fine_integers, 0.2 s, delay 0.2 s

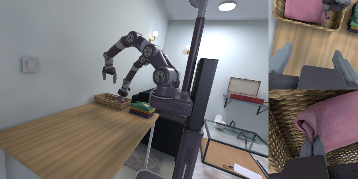R 553 -225 63, 21 -1 -98, 98 0 21, 8. L 577 -22 292, 10 -38 -92, -99 -4 -9, 94. Base. Camera -43 926 463, 36 -91 -19, -91 -39 14
55325,-22475,6253,21097,21047,2188,791,57658,-2245,29219,20629,-20293,5088,9400,0,0,0

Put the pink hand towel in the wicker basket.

54677,-22432,5708,21070,20975,2233,615,57645,-2241,29235,20625,-20289,5089,9400,22,19,-2
